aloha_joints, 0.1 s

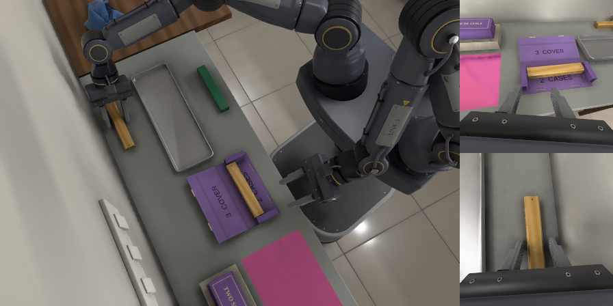R joints 50 69 60 44 -47 72 -98, 628 -443 22, 27 38 -88, 96 -20 20, 44. L joints -73 56 -51 142 -14 -43 33, 405 28 73, 70 -30 -64, -39 -92 0, 52. Torso joints 530. Base. Camera 678 135 1021, -22 -28 -93, -78 62 0
[-1.269, 0.980, -0.892, 2.476, -0.242, -0.750, 0.581, 0.48, 0.868, 1.198, 1.041, 0.767, -0.816, 1.256, -1.711, 0.40, 0.530, 0.000, 0.000, 0.000]

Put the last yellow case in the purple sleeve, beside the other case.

[-1.268, 0.979, -0.892, 2.476, -0.243, -0.750, 0.581, 0.48, 0.868, 1.197, 1.041, 0.771, -0.816, 1.254, -1.709, 0.34, 0.530, 0.000, 0.000, 0.000]
